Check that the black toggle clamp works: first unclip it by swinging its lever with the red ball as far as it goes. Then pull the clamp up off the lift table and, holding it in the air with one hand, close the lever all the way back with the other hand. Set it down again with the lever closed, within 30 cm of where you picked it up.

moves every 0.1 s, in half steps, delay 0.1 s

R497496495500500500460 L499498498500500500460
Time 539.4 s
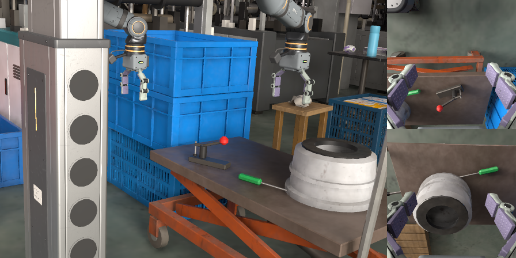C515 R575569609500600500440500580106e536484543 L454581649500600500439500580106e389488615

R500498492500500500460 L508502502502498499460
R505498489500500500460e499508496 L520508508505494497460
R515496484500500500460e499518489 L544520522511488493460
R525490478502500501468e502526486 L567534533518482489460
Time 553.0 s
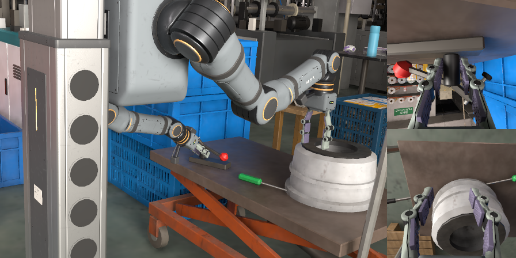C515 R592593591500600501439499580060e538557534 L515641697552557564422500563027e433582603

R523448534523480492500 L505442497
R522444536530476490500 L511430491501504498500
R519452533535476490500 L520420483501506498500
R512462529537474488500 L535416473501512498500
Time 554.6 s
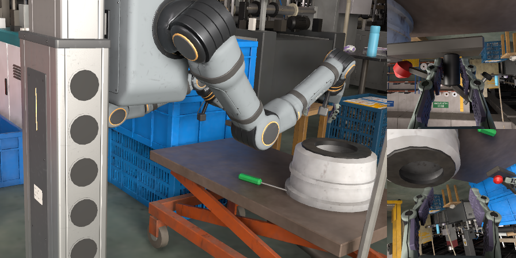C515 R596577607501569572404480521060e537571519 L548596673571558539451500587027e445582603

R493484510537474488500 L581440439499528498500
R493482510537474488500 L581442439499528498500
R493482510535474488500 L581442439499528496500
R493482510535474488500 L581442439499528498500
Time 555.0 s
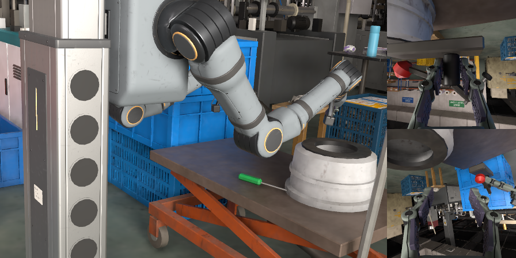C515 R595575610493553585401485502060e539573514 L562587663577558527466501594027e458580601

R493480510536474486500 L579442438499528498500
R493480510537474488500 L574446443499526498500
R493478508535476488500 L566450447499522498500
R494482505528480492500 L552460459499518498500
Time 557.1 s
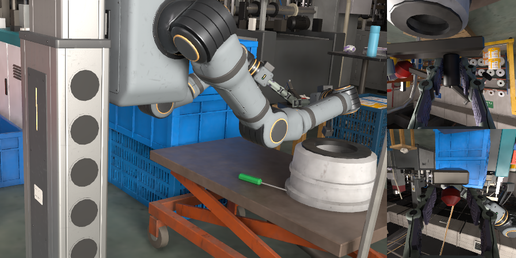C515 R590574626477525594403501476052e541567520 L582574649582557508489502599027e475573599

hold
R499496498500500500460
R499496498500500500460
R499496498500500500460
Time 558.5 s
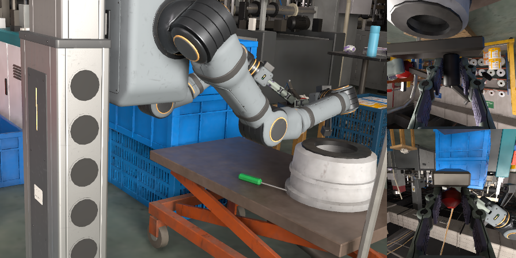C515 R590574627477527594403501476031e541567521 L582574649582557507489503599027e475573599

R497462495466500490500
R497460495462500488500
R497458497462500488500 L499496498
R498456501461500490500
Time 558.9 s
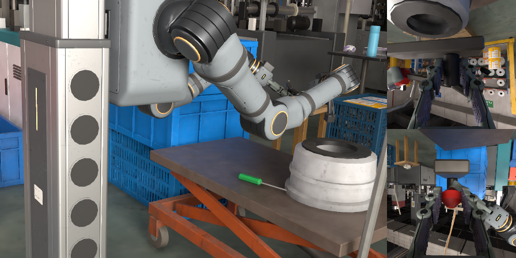C515 R590569626480547586403502476031e542561526 L581574649582556507489503599027e474573599

R497456503461500490500
R496456505462500488500
R494460506462500488500
R494464506467500490500
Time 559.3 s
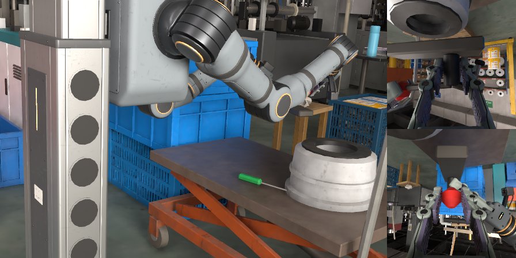C515 R590562627483567572403502476031e544551533 L582574649582556508489503599027e475573599

R494470506473500492500
R494476505481500494500
R495482503487500496500
R496490501492500498500
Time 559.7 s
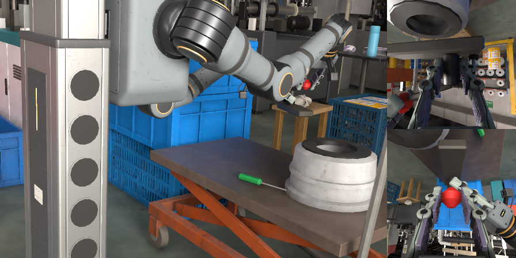C515 R590558628487579560403502476031e545542538 L581574649582557508489502599027e475573599

hold
hold
hold
R496496499500500500529
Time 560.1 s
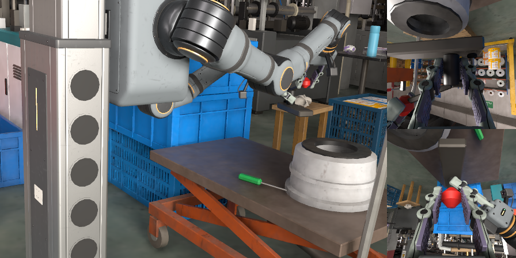C515 R590557628487580558403502476031e545541538 L581574649582557507489503599027e474573599

hold
hold
hold
hold
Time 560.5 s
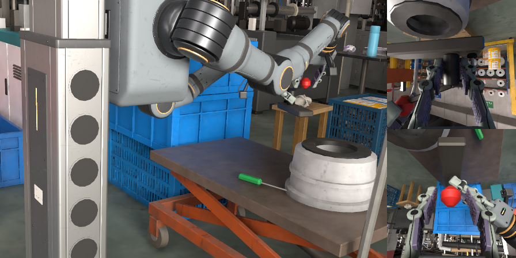C515 R589557628487580558403502476060e545541539 L582574649582557508489502599027e475573599

hold
R502494488
R505490476
R509484457
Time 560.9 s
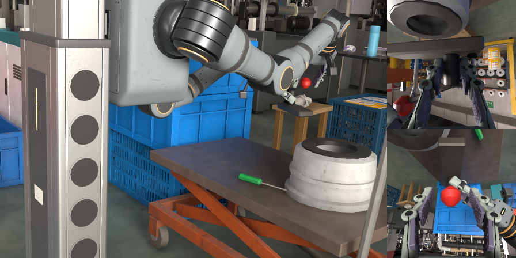C515 R590557628487580558403502476060e545541539 L582574649582557508489502599027e475573599

R512478439
R516472426500498500510 L491498502498498499500
R518470420 L480504511500494500500
R518470426 L461516526500488500500
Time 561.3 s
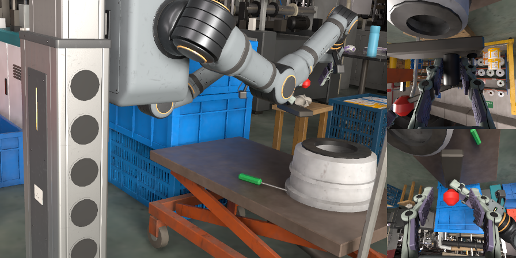C515 R593553616487580559403503476065e547546534 L581575650582557508488503599027e474573599

R515476438 L437530542501480498500
R511482455 L418544557498474499500
R504490474 L407550566500470500500
L401552570500470500500
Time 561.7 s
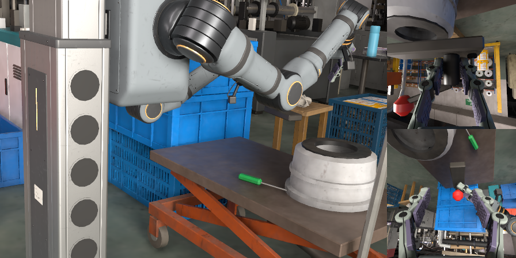C515 R595550608487580558403502475070e550548530 L569582658580557519475503597027e463578601

L399554570500470500500
R499496498 L399554570500468500500
L399554570500468500500
L399556570500468500500
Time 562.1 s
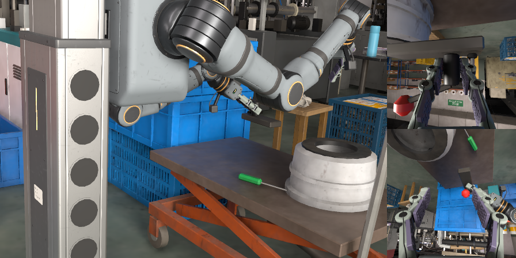C515 R595550608487580558403502475070e550548530 L552592671575557534457503590027e447581604

L402560568501470502500
L405566565501470502500
L410574563501472502500
L413580559500472500500
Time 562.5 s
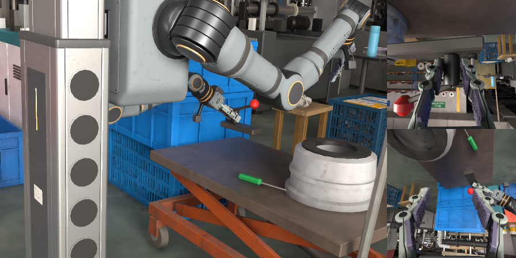C515 R595550608487580558403502475070e550548530 L536604683567558546442502582027e435580606

L413582559500472500500
L414584557500474500500
L414584557500474500500
L422586551500476500500
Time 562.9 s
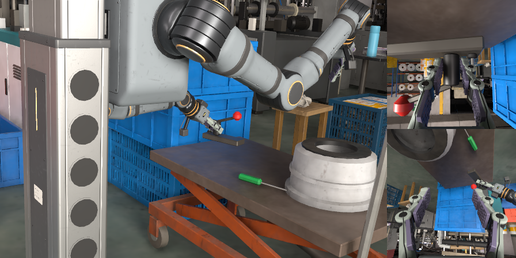C515 R595550608487580558403502475070e550548530 L522619693559558556430502572027e428580606

L430584546502478501500
L448580532501482502500
L467574519
L485560508500494500500
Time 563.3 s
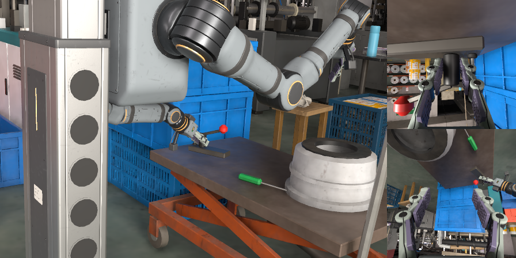C515 R595550608487580558403502475070e550548530 L512633700552558562423500564027e429580606

L494546500
L499530496
L501516496
L501506496
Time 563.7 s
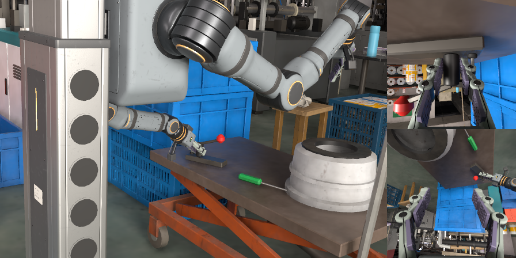C515 R595550608487580558403502475070e550548530 L512641701551558563422500563027e433581605

hold
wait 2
L499496498
hold
hold
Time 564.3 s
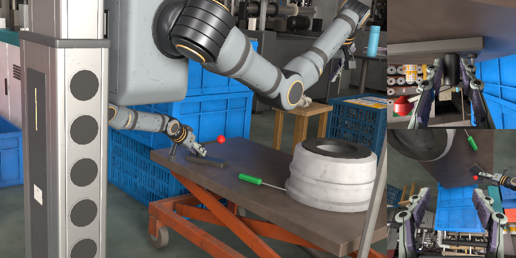C515 R595550608487580558403502475070e550548530 L512641701551558563422500563027e433581605

hold
L499494498
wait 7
L501496498500500500510
L501496498500500500505
hold
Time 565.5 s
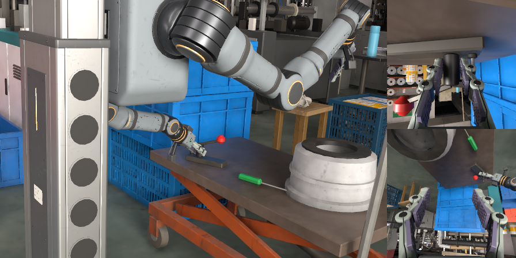C515 R595550608487580558403502475070e550548530 L512640701551559563422500563029e433581606

hold
hold
L499496496
L497496491
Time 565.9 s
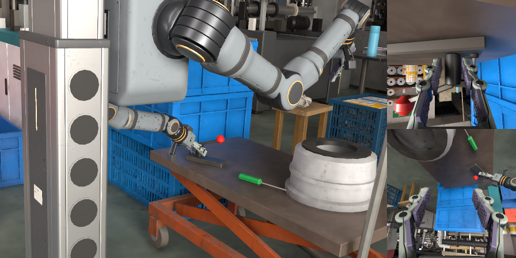C515 R595550608487580558403502475070e550548530 L512640701551559563422500563032e433581606

L487484479
L476472468
L466456454
L455448442502500499538
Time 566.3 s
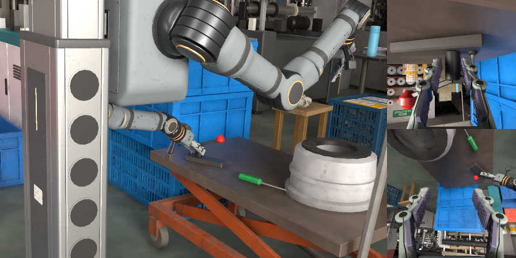C515 R595550608487580558403502475070e550548530 L508637697551559563422500563032e426581603

L446438431
L437432424
L442436428
L454448438
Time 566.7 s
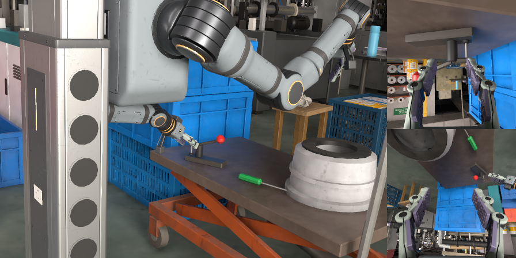C515 R595550608487580558403502475070e550548530 L498627685551558564422500563063e406575601

L472466460501502498500
hold
hold
L499496498
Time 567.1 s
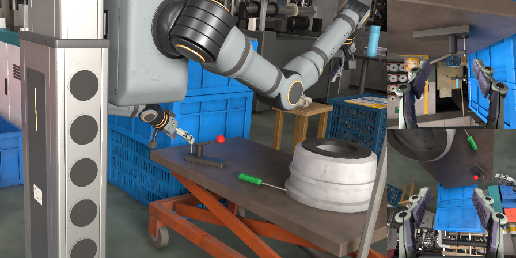C515 R595550608487580558403502475070e550548530 L495623680552557563423500563070e399570602

hold
hold
hold
hold
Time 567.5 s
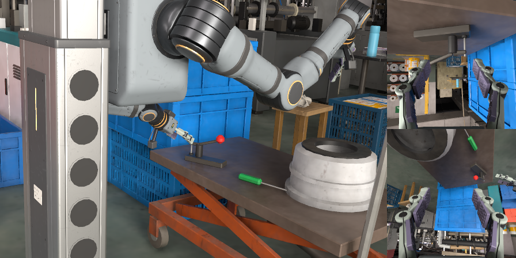C515 R595550608487580558403502475070e550548530 L495623680552557563423501563070e398570602

hold
hold
hold
hold
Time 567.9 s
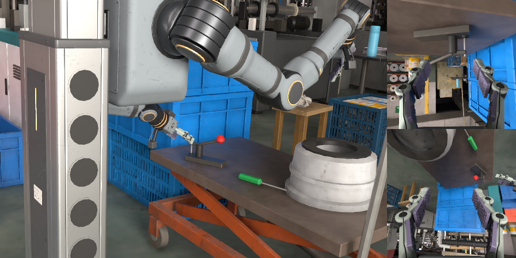C515 R595550608487580558403502475070e550548530 L495623680552557563423501563070e398570602

done
